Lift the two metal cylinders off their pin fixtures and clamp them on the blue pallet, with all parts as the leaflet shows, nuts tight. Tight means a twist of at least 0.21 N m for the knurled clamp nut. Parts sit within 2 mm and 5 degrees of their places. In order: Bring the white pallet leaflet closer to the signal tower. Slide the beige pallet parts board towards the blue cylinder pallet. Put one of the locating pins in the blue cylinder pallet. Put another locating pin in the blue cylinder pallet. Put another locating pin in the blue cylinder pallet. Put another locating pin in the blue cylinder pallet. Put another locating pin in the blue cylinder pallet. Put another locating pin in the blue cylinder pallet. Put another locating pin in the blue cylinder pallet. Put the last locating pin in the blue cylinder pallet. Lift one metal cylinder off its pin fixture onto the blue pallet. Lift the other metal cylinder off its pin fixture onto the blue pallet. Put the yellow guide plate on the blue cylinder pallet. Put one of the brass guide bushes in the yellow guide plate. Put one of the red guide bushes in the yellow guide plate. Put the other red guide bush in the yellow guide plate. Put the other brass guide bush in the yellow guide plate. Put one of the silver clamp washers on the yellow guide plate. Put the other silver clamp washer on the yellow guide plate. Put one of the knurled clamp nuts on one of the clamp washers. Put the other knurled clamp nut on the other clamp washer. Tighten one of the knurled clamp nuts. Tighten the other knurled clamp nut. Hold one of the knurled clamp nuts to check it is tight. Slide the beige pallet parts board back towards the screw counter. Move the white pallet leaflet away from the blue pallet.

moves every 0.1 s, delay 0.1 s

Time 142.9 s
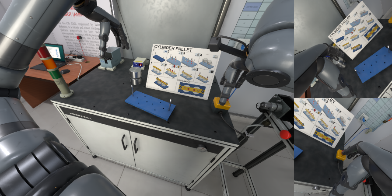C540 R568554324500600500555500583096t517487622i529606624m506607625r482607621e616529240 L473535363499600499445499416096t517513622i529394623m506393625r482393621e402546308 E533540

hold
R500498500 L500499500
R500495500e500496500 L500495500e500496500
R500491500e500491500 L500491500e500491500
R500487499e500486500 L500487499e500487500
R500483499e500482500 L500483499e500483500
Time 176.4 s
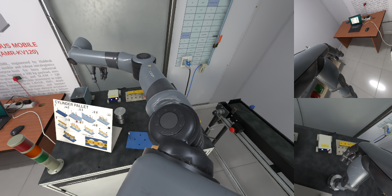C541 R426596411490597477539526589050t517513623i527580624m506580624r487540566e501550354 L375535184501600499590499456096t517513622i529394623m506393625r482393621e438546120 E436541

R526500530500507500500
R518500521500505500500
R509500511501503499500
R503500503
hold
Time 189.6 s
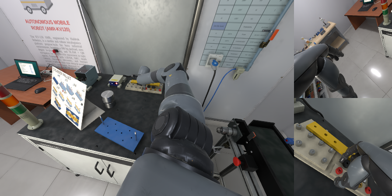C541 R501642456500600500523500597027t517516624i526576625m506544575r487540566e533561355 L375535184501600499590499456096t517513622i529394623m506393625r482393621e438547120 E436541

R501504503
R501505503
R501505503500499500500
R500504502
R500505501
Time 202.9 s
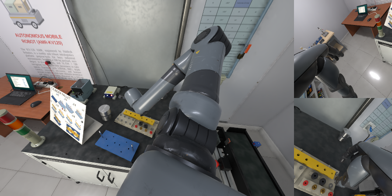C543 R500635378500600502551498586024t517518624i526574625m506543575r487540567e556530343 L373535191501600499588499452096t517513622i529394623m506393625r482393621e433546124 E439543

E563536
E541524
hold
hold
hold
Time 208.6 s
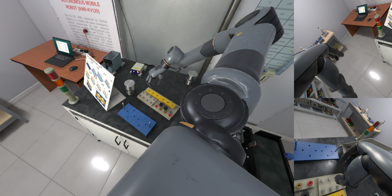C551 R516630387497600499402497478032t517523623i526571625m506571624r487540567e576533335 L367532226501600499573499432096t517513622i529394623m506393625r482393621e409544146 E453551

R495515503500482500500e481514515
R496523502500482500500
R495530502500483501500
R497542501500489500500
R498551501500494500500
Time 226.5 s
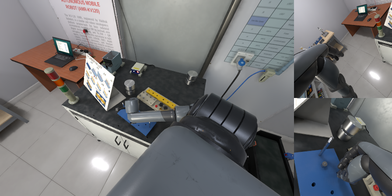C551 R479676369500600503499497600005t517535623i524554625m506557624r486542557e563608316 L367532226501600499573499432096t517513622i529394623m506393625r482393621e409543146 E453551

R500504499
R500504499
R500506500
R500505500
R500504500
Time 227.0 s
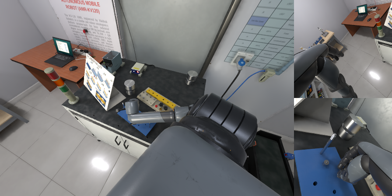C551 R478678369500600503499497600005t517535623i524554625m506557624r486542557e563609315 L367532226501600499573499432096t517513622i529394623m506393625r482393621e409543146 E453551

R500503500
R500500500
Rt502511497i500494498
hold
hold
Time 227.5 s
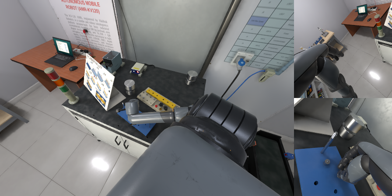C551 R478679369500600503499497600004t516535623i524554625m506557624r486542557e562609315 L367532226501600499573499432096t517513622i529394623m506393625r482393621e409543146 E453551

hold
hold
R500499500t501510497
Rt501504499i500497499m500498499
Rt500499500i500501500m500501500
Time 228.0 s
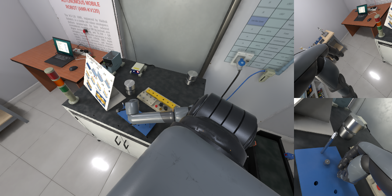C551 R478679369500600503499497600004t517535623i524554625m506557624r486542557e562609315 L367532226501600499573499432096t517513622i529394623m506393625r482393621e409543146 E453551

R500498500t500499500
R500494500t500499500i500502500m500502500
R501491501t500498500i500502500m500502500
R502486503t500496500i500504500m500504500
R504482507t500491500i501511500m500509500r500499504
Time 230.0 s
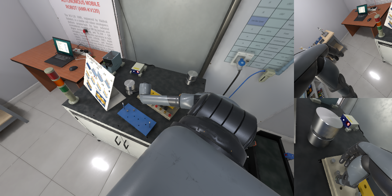C551 R497675401500600503499497600032t516523624i526571625m506571624r487540567e567600324 L367532226501600499573499432096t517513622i529394623m506393625r482393621e409543146 E453551

R500505500t500506500i499494500m500495500
R500510499i499494500
R500511499t500505500i499493500m500495500
R500510500t500505500i499493500m500495500
R500507500i499493500m500495500
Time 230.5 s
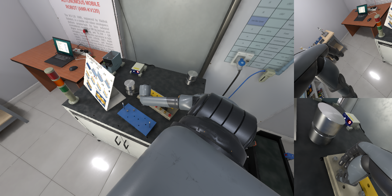C551 R497678401500600503499497600019t516529624i525563625m506565624r487540567e566601323 L367532226501600499573499432096t517513622i529394623m506393625r482393621e409543146 E453551

R500505500t500505500i499493499m500495500
Rt500505500i499493499m500495500
Rt500506500i499494500m500495500
Rt501501499i500499500m500495500
Rt501504499i500498499m500499500
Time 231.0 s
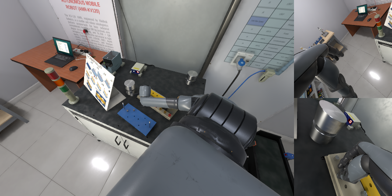C551 R497680401500600503499497600007t516533625i524555626m506558625r487540567e565602323 L367532226501600499573499432096t517513622i529394623m506393625r482393621e409543146 E453551

Rt501509497i500496498m500498498r500500499
Rt502514496i500494498m500497498r500500497
Rt502517495i499493498m500495497
R501495500r500500497
R500489500m500494497r500500497
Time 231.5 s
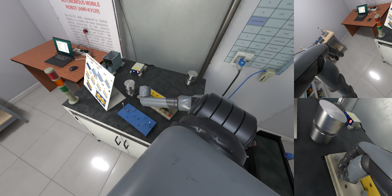C551 R497680401500600503499497600005t516535624i524554625m506558624r487540564e565602323 L367532226501600499573499432096t517513622i529394623m506393625r482393621e409544146 E453551

R498481497t501513496i499492497r500500497
R494477490r500500497
R486480476e507497499
R477486463r500501497e503502496
R473492456
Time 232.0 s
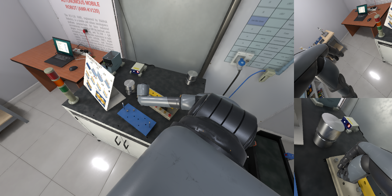C551 R492671394500600504499496600004t516536624i524554625m506558624r487540560e568600322 L367532226501600499573499432096t517513622i529394623m506393625r482393621e408543146 E453551

R471494454
R472496454t502513496r500501498
R472496455e489513492
R472499455e486513492
R474503457e484514490
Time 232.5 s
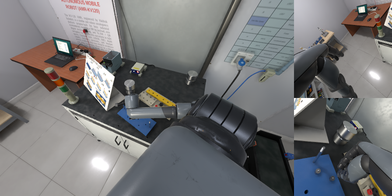C551 R477668370500600504499496600004t516536624i524554625m506558624r487542557e565606318 L367532226501600499573499432096t517513622i529394623m506393625r482393621e409543146 E453551

R478508465e485513490
R484513475
R491515485499499501500
R496514494
R500509499
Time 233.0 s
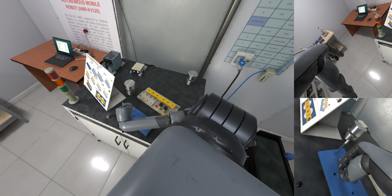C551 R469674356500600503498497600004t516536624i524554625m506558624r487542557e558612313 L367532226501600499573499432096t517513622i529394623m506393625r482393621e409543146 E453551

hold
hold
hold
hold
R498500499
R497501499
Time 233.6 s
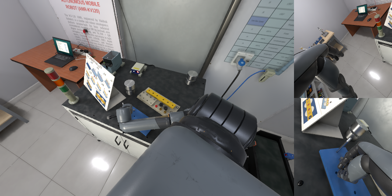C551 R469675355499600503498497600004t516536624i524554625m506558624r487542557e558613313 L367532226501600499573499432096t517513622i529394623m506393625r482393621e409543146 E453551

R498502499
R499504500
R500505500
R500505500
R500505500
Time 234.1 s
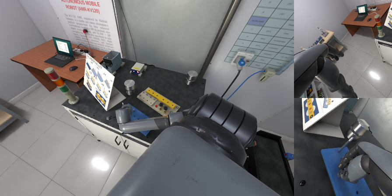C551 R468677355499600503498497600004t516536624i524554625m506558624r487542557e556613312 L367532226501600499573499432096t517513622i529394623m506393625r482393621e409543146 E453551

R500504500
R500504500
R500505500
hold
hold
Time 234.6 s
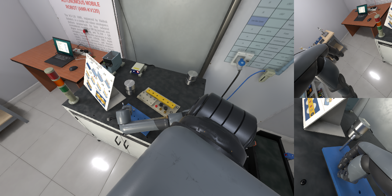C551 R468679355499600503498497600004t516536624i524554625m506558624r487542557e556614312 L367532226501600499573499432096t517513622i529394623m506393625r482393621e409543146 E453551

hold
Rt501506499i500496499m500497499
R500499500t500501500i500500501m500499500
Rt500499500i500501500m500501500
R500498500t500499500i500502500m500502500
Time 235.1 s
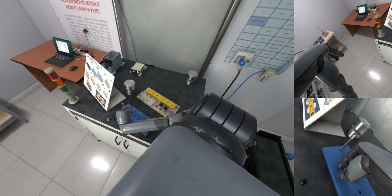C551 R468679355499600503498497600005t516535624i524554625m506558625r487542557e556614312 L367532226501600499573499432096t517513622i529394623m506393625r482393621e409543146 E453551

R501495500t500498499i500503499m500502499
R501490501t500498500i500504500m500503500
R503484506t501492499i501513500m500509500r500499504
R506481514t501489500m500512500r500498506e507492510
R512485529500499499500t501491500i501511499m500508500r500499508e510488514
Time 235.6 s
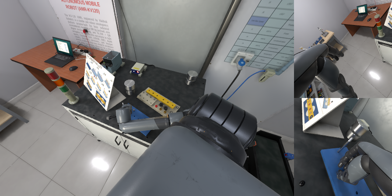C551 R468675356499600503498497600014t516531624i525560625m506563624r487542557e557613312 L367532226501600499573499432096t517513622i529394623m506393625r482393621e409543146 E453551

R517492542500498499500e511485515
R520496549500498500500t500499500r500500504e511484515
R521499550500498500500e509485514
R521499550501498500500e507486514
R520500549501498500500r500500501
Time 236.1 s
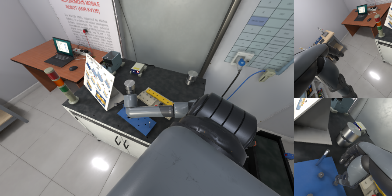C551 R476671374500600503496497600032t517522624i526571624m506571624r487540566e562606320 L367532226501600499573499432096t517513622i529394623m506393625r482393621e409544146 E453551

R520501548500498500500
R519502547500498500500
R517503540500498500500
R513506531
R508508519501499500500
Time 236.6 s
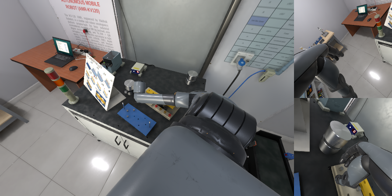C551 R487671402500600502492498600032t517522624i526571624m506571624r487540567e562600326 L367532226501600499573499432096t517513622i529394623m506393625r482393621e409543146 E453551

R504510509
hold
R500502500
hold
hold
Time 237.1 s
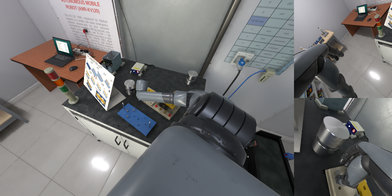C551 R490674408500600503491497600032t517522624i526571624m506571624r487540567e560600327 L367532226501600499573499432096t517513622i529394623m506393625r482393621e409543146 E453551

R500505500t500503500i500499500m500498500
R500510500t500505500i500496500m500495500
R500511500t500505500
R499510500t500505500i500496500m500495500e496501501
R499508499t500504500i500496500m500495500e497500501
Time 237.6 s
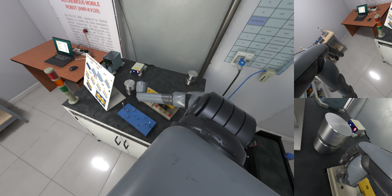C551 R490677408500600503491497600026t517526624i526569624m506568624r487540567e558601326 L367532226501600499573499432096t517513622i529394623m506393625r482393621e409543146 E453551

R500505500t500504500m500495500
Rt500504500i500496500m500495500
Rt500505500i500496500m500495500
Rt500505500i500496500m500495500
Rt500506499i500496500m500495500
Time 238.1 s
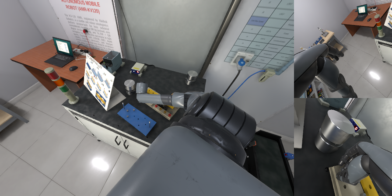C551 R489680408500600503491497600014t517531624i525562624m506560625r487540567e557602327 L367532226501600499573499432096t517513622i529394623m506393625r482393621e409543146 E453551

Rt500507499i500496500m500498500
Rt500507499i500496500m500501500
Rt500502499i500496500
Ri500496500
Rt500504499i500499500m500498499
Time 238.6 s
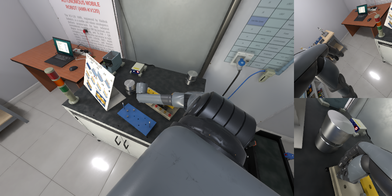C551 R489680408500600503491497600008t517533624i524557625m506559625r487540567e557602327 L367532226501600499573499432096t517513622i529394623m506393625r482393621e409543146 E453551

Rt501510498i500499499m500496498r500500499
Rt501515496i500497498m500494497r500500497
Rt502517495i500495498m500494498
Rt501514495r500500497
Rm500493497r500500497
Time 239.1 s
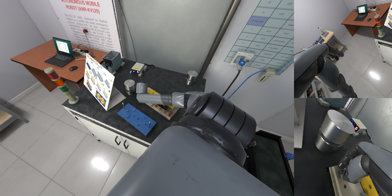C551 R489680408500600503491497600005t517535624i524556624m506558624r487540565e557602327 L367532226501600499573499432096t517513622i529394623m506393625r482393621e409543146 E453551

Rt501513496r500500497
Rr500500497
R501499500
R501494500r500501497
R500486499
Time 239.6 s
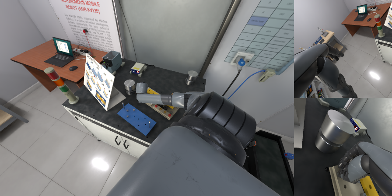C551 R489680408500600503491497600004t517536623i524556624m506558625r487540560e558602327 L367532226501600499573499432096t517513622i529394623m506393625r482393621e409543146 E453551

R499479496
R498479486500501500500r500501498
R495485468
R493492456500502500500
R492496451500503500500e513505487
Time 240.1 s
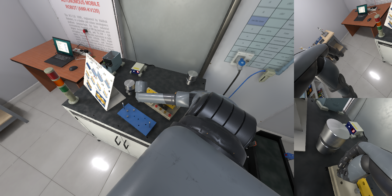C551 R488671400500600503492497600004t517536623i524556624m506558625r487542557e564600325 L367532226501600499573499432096t517513622i529394623m506393625r482393621e409543146 E453551

R491498450
R491500450499502500500
R491501449499503500500
R492502451
R493503456500502500500e501510486
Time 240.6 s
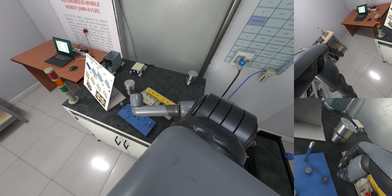C551 R484671376500600503496497600004t517536623i524556624m506558625r487542557e569604317 L367532226501600499573499432096t517513622i529394623m506393625r482393621e409543146 E453551

R494505464e499508489
R495507475499501500500e497507492
R497510486e497505494
R499510494e497503497
R500505498
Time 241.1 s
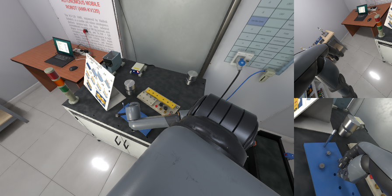C551 R481674357500600503499497600004t517536623i524556624m506558625r487542557e568609312 L367532226501600499573499432096t517513622i529394623m506393625r482393621e409543146 E453551

hold
hold
Rt501506498m500498500r500501500
Rt501506498
Ri500495498
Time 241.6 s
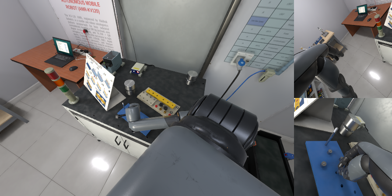C551 R481675357500600503499497600000t517544621i524555624m506553622r486542557e568609311 L367532226501600499573499432096t517513622i529394623m506393625r482393621e409544146 E453551

R500501501500504500500m500498499
R500501501500510500500
R500501500500513500500
R499501500500514500500
R499502501500514499500
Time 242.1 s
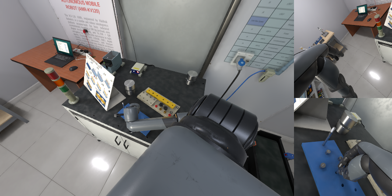C551 R481675357500600503510497599000t517544621i524555624m506553623r486543556e565611310 L367532226501600499573499432096t517513622i529394623m506393625r482393621e409544146 E453551

R500502501500513499500t501506498m500498499
R500502500500513500500
R500502500500514500500
R500502501500510500500
hold
